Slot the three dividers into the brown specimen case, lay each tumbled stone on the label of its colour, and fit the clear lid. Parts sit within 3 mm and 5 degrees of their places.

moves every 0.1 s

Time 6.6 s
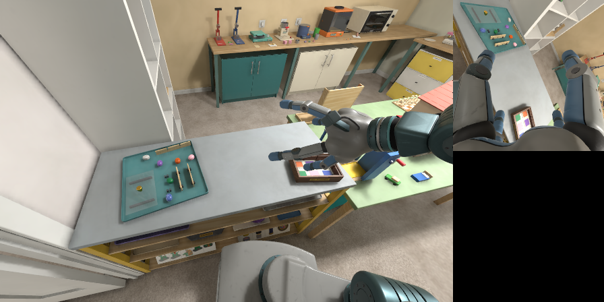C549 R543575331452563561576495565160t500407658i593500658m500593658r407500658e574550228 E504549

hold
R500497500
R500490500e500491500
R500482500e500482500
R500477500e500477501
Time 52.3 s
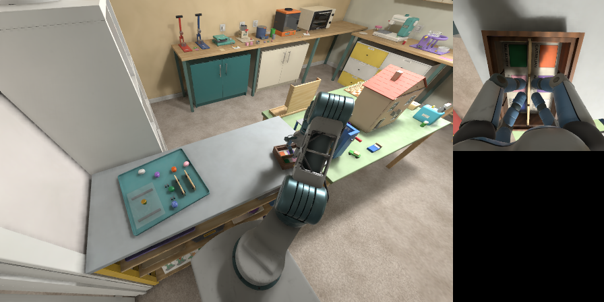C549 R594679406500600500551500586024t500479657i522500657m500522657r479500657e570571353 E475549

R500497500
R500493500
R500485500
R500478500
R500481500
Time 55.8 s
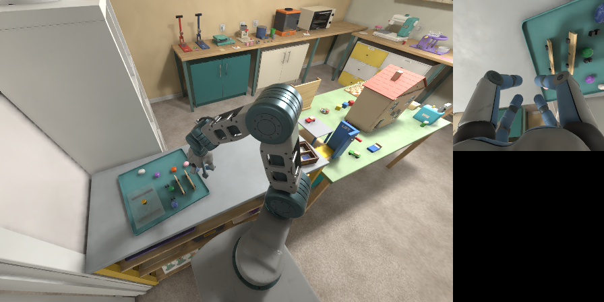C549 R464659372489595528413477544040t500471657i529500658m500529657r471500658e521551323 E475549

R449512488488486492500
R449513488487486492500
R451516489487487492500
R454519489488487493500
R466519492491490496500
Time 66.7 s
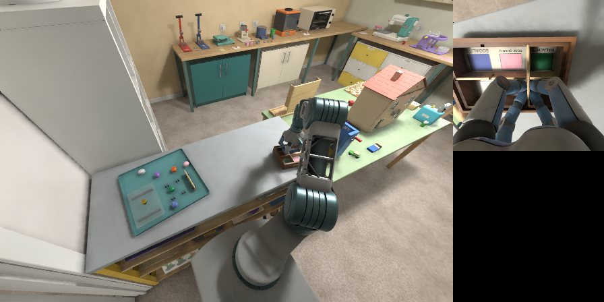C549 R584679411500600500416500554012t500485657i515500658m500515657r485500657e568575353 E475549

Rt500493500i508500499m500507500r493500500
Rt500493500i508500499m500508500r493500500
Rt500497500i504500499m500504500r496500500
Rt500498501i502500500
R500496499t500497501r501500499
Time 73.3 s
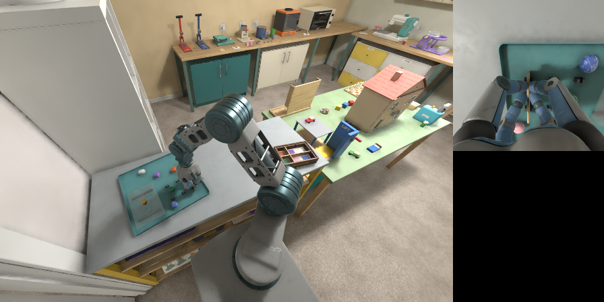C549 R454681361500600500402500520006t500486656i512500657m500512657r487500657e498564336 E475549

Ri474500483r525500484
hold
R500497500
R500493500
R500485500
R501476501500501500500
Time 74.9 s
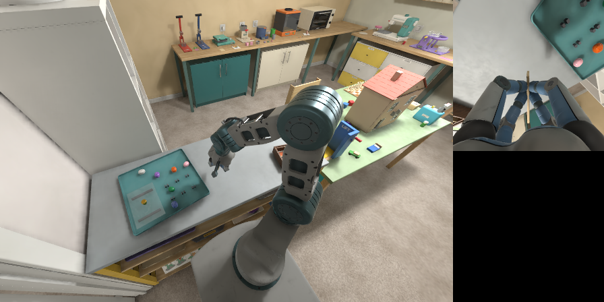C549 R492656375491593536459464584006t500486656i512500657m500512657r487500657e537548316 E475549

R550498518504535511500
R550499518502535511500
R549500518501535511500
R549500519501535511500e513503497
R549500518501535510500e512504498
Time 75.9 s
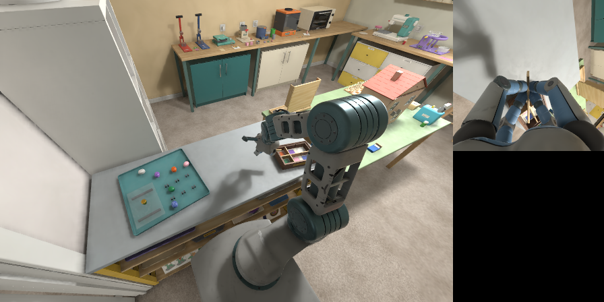C549 R546656395510589545581467548006t500486656i512500657m500512657r487500657e552550314 E475549

R551502520500533513500
R552504520497533513500
R552505520493531513500
R552506521489530513500t500512494i478500486m500479487r522500486
R553507522486529512500t500510495i480500488m500482489r520500488
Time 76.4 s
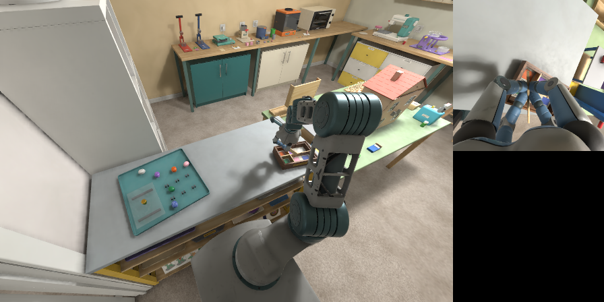C549 R574658406511595529599491493007t500486656i512500657m500512657r487500657e560555328 E475549

R552509522484528511500t500509495i482500489m500483490r518500489e526532548
R550512521484527509500
R547515518485525507500t500510495i480500489m500482489r520500489
R531516513489518504500t500512493i478500486m500479487r522500486
R516515507495509501500t500513492i475500484m500477485r524500484
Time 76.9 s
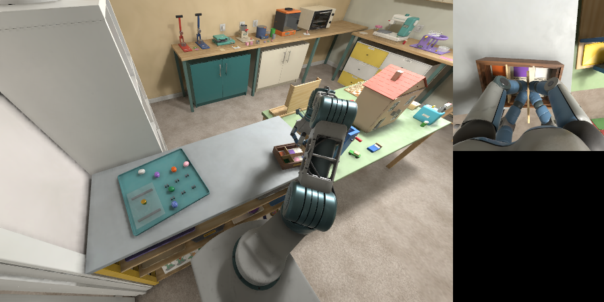C549 R598665414501600498587498450007t500486656i512500657m500512657r487500657e572575352 E475549

R506509503499504499500t500514492i474500483m500476484r526500483
R503505502500501499500t500509495i481500489m500483489r518500489
Rt500509496m500483490
R500501500500500500500
hold
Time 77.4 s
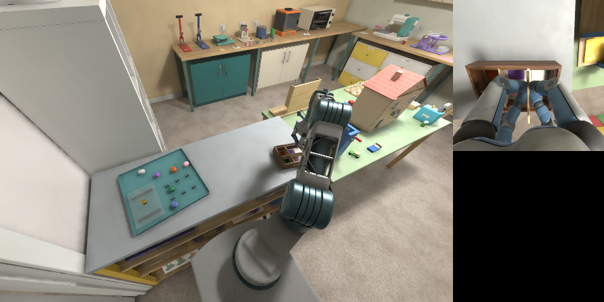C549 R600668415501600496585497447007t500486656i512500657m500512657r487500657e573578355 E475549

hold
R500499501
hold
hold
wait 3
R500502500500500499500
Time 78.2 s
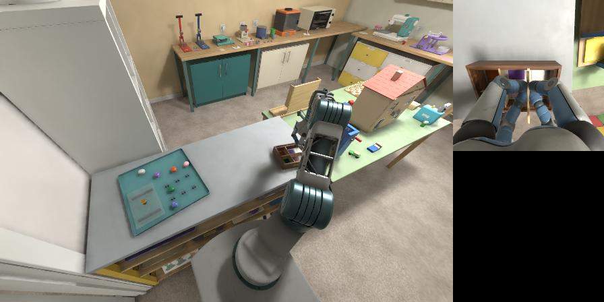C549 R600668415501600497585497447007t500486656i512500657m500512657r487500657e573578355 E475549

R500504501501501499500
R500505501501501499500
R501504500
R500504499
R500504500
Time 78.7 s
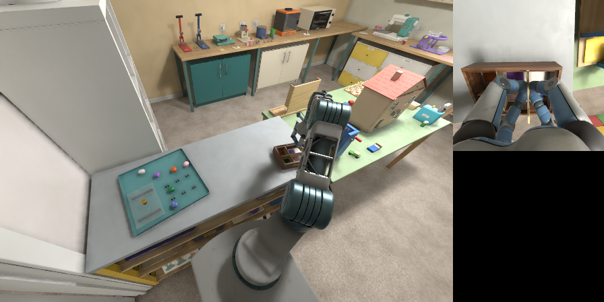C549 R600671415502600497584497447007t500486656i512500657m500512657r487500657e573578355 E475549

R500503501
hold
R499502500501500500500
R499504499503500501500
R500505499
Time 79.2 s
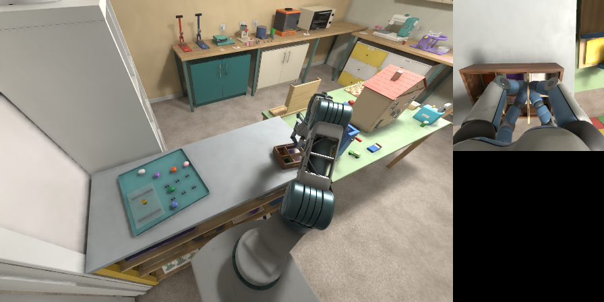C549 R600673415501600500584499446007t500486656i512500657m500512657r487500657e574578355 E475549

R500505500502500500500
R499505500501500500500
R499504500
R500504500
R500504500
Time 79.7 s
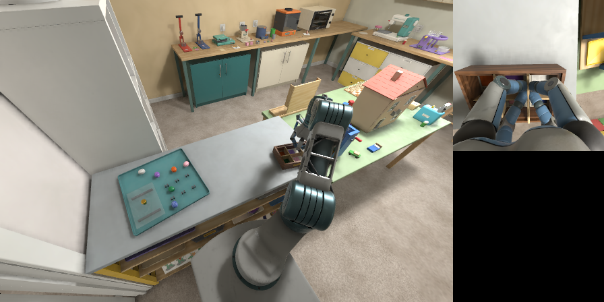C549 R600675415501600501584499446007t500486656i512500657m500512657r486500657e574579355 E475549

R500503500
R501503501
R501503501
R500504500
R500505500t500510495i480499489m501482489r520499489
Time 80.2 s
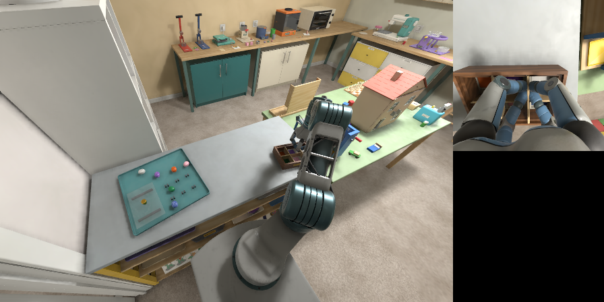C549 R600677416501600501584499446007t500486656i512500657m500512657r486500657e575580355 E475549

R500506500t500509495i482499489m501483490r518499489
R500506500i482499489r518499489
R500505500i482499489r518499489
R500503500
hold
hold
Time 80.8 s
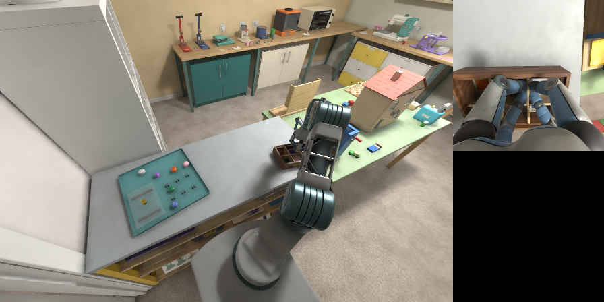C549 R600679416501600501584499446008t500485656i512500658m500513657r486500657e575581356 E475549

Rt500505498i490499495m500490495r510499495
Rt500501500i499500500m500499500r501500500
Rt500498500i502500500m500502500r498500500
Rt500496500i504500500m500504500r496500500
Rt500495499i504500499m500504499r496500499
Rt500497500
Rm500502500r498500500
Ri504500500m500504500r498500500
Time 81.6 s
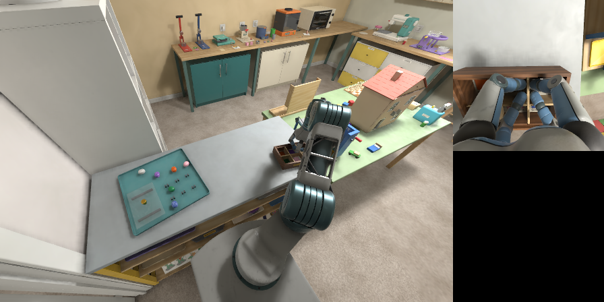C549 R600679415501600501584499446018t500480656i517500657m500517657r481500657e575581356 E475549

R499498500t500499501r498500501
R499493500i504500501m500503501
R500486500t500499501
R500479500i501500500r499500500
R500479499
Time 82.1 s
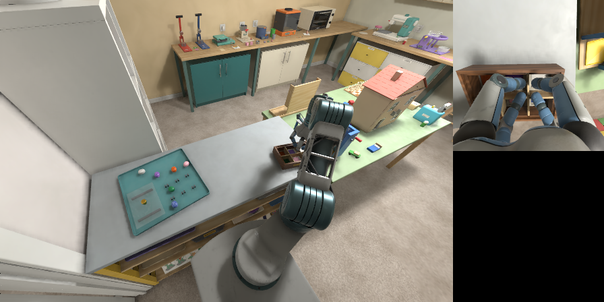C549 R600673416501600501584499446023t500479658i521500658m500521658r479500657e574578355 E475549

R500489499
hold
hold
hold
R500491500e501499496
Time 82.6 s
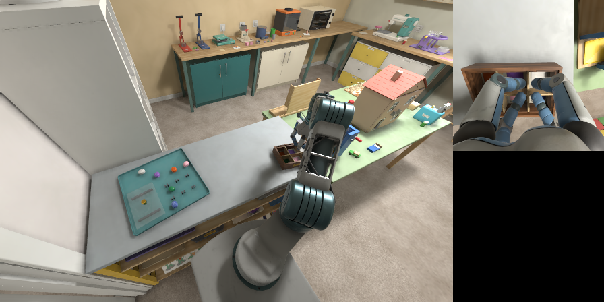C549 R600671415501600501584499446023t500479658i521500657m500521658r479500657e574577354 E475549

R500484500
R500488500
hold
hold
hold
Rt500499500i501500501m500501500r499500501
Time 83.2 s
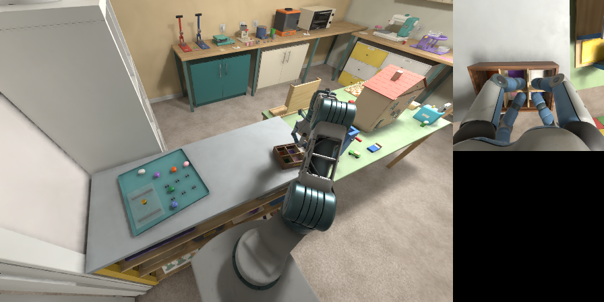C549 R600667415501600501584499446023t500479658i521500657m500521658r479500657e574576353 E475549

Rt500489503i515500505m500511503r486500505
Rt500466507i547500507m500534507r454500507
Rt500448505i573500497m500557504r417500492
Rt500444497i580500482m500560497r416500480
Rt500459493i556500480m500544493r438500474
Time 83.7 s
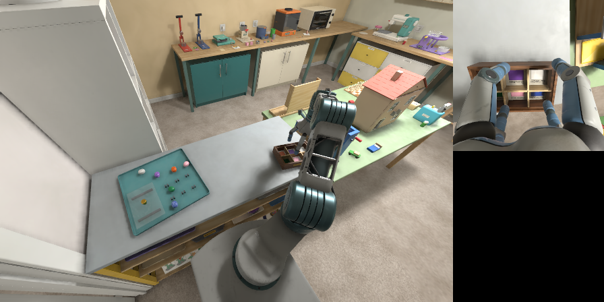C549 R600667415501600501584499446122t500429664i586500660m500570664r408500658e574576353 E475549

Ri530500485
Rt500491497i515500490r486500489
Ri510500493r495500496
R498499499501500500500t500505500i509500493m500495500r497500498
R488497497504498499500t500512500m500489500
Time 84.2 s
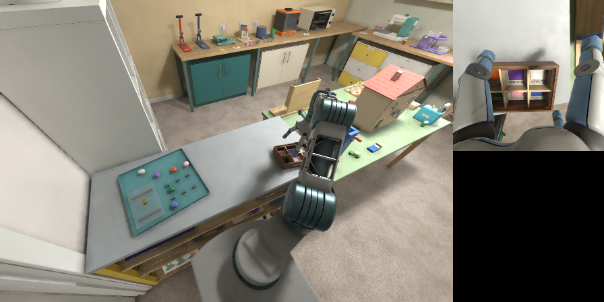C549 R600667415501600501584500446160t500408658i621500641m500592658r376500638e574575352 E475549

R475494495507496498500t500512500m500489500
R462490492511494497500t500511499m500490499
R454488489513493496500t500511499m500490499
R450487488514492495500t500512500m500489500
R448488489515492495500t500513500m500488500
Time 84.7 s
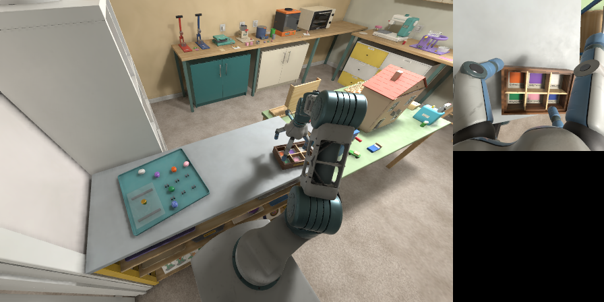C549 R580662412507597522590503457128t500428657i624500638m500575657r376500638e563560338 E475549

R448489488514492495500t500513500m500488500e478481466
R448490488512492495500t500512500m500489500e479485470
R449491488510492496500t500512500m500488500e481488476
R447493490508491497500t500512500m500488500
R448495490505491498500t500512500m500488500
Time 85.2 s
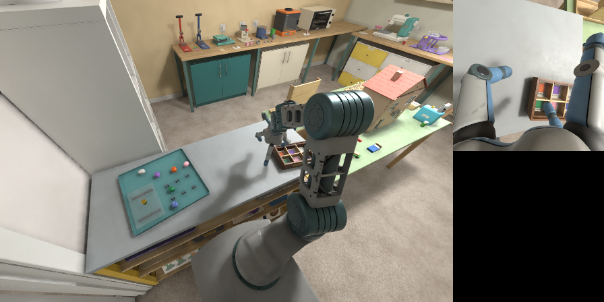C549 R552656406510589545596504472092t500447657i624500638m500558658r376500638e552552323 E475549

R448497490503491499500t500512500m500488500
R447499490501491501500t500512500m500488500
R448500490499491501500t500512500m500488500
R448501489498490501500t500511500m500487500
R448500490499490502500t500505500m500487500
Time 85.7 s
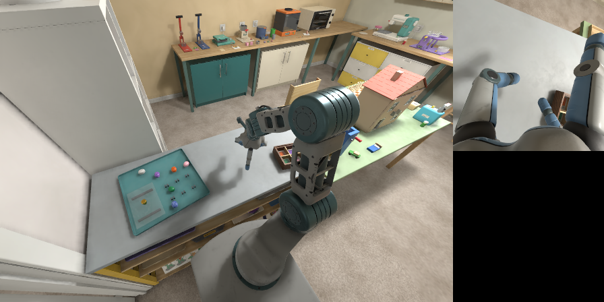C549 R524656401502588547599504488056t500466657i624500638m500540658r376500638e543550321 E475549

R448499490499490502500t500501500m500498500
R448500490499490502500t500506498i499500501m500492497r501500501
R448501490500491502500t500502500i500500499m500496500r501500500
R448501490500491502500t500505498i499500501m500489497r501500501
R448500490499490501500t500509496i496500504m500482493r505500504
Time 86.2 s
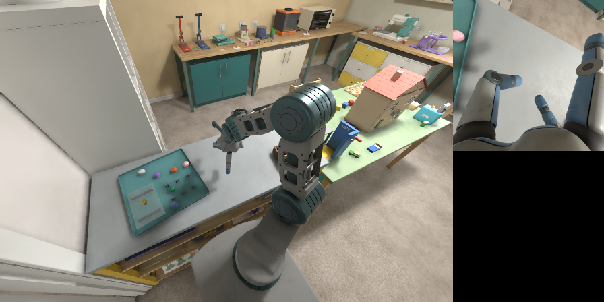C549 R495656395490588546600508506040t500471657i623500639m500530657r377500639e534550323 E475549

R448501491499490501500t500501500i501500500m500498500r499500500e481506506
R448503491497491500500t500496502m500506502
R449504490495492498500m500510504
R447507491493492497500
R447509491491493495500i501500499
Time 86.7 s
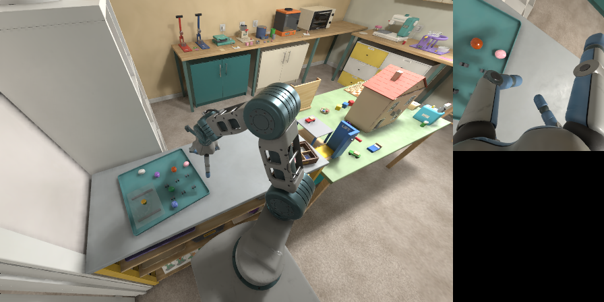C549 R467658390486592537597507522040t500470657i623500639m500529657r376500638e519554329 E475549

R449510492489493494500m500501501
R449512492487494493500
R449513492487494493500
R449514492487493494500
R451516492487494494500
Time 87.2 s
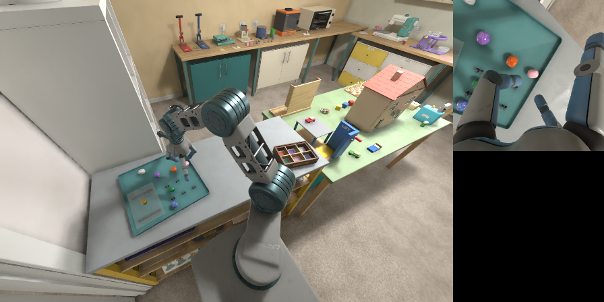C549 R439664385495599513595501533042t500470657i624500638m500531658r376500638e494563341 E475549

R457519493488495495500
R471519496492496497500
R486515498496498499500
R496510499
R498506500
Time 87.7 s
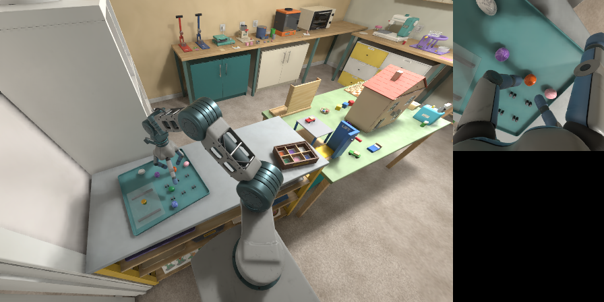C549 R426673382500600500593500538042t500470657i624500638m500530658r376500638e478573347 E475549

R499503500
hold
hold
hold
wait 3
R501506502500499500500t500504500m500495500
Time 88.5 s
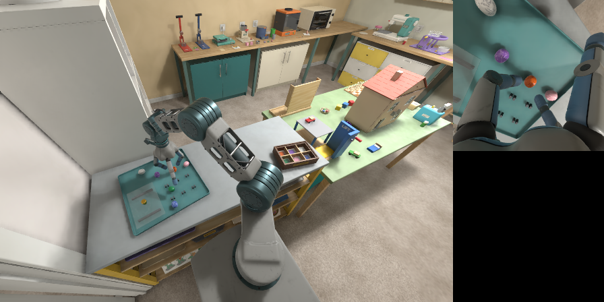C549 R426674382500600500593500538042t500470657i624500638m500530658r376500638e478573347 E475549

R501513503500497500500
R501517503t500504500m500495500
R500515502500498500500t500504500m500495500e498512504
R501511501t500504500m500495500e499509503
R501506500t500504500m500495500
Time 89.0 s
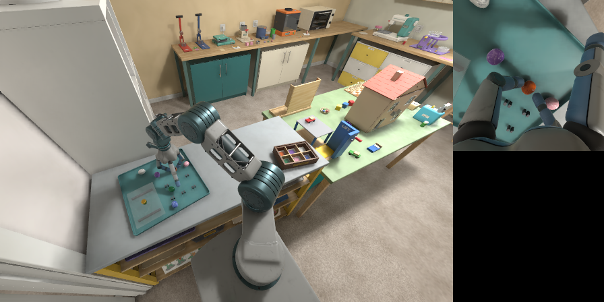C549 R426681384500600500591500541028t500476657i624500638m500523658r376500638e477578349 E475549

R500503500t500504500m500495500
Rt500504500m500495500
R500500500t500504500m500495500
Rt500501500m500498499
Rt500503498i498500502m500494496r502500502
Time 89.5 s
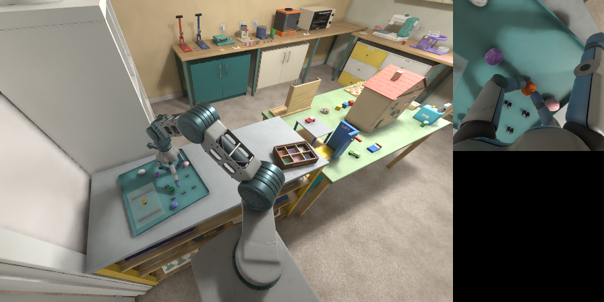C549 R426682384500600500591500541020t500480658i624500638m500519658r376500638e477578349 E475549

Ri495500504m500493496r505500504
R500499500t500505498i493500506m500492497r506500506
R500496500i493500506m500493498r506500505
R500493500i493500505r507500505
R500487500i494500505
